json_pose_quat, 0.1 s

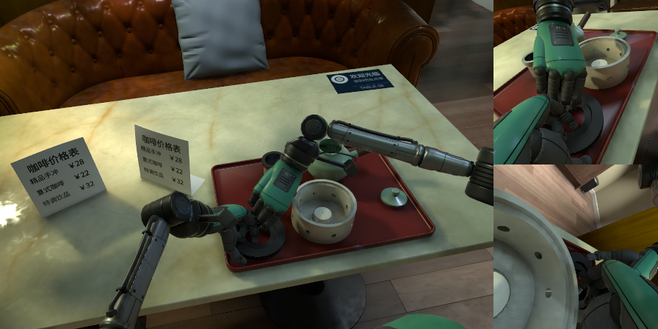R 556 145 21, 26 27 -93, -70 71 1, 24, tips 14 20 124, 15 74 126, 6 44 74, -10 40 66, -22 40 59. L 498 211 21, -30 -24 -92, -68 73 3, 24, tips 15 -20 124, 15 -74 125, 7 -43 74, -10 -40 66, -22 -39 60. Base. Camera 76 341 651, 70 -23 -67, -35 -94 -4
{"right": {"position": [0.556, 0.145, 0.021], "rotation": [0.173, -0.372, 0.909, 0.077], "gripper": 0.024, "thumb": [0.014, 0.020, 0.124], "index": [0.015, 0.074, 0.126], "middle": [0.006, 0.044, 0.074], "ring": [-0.010, 0.040, 0.066], "little": [-0.022, 0.040, 0.059]}, "left": {"position": [0.498, 0.211, 0.021], "rotation": [0.185, 0.362, -0.912, 0.059], "gripper": 0.024, "thumb": [0.015, -0.020, 0.124], "index": [0.015, -0.074, 0.125], "middle": [0.007, -0.043, 0.074], "ring": [-0.010, -0.040, 0.066], "little": [-0.022, -0.039, 0.060]}, "base": [0.000, 0.000, 0.000]}

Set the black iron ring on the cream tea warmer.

{"right": {"position": [0.556, 0.145, 0.020], "rotation": [0.171, -0.373, 0.909, 0.074], "thumb": [0.015, 0.020, 0.125], "middle": [0.006, 0.044, 0.075], "little": [-0.021, 0.040, 0.059]}, "left": {"position": [0.498, 0.211, 0.018], "rotation": [0.189, 0.360, -0.911, 0.066], "middle": [0.006, -0.044, 0.074], "little": [-0.021, -0.039, 0.060]}}
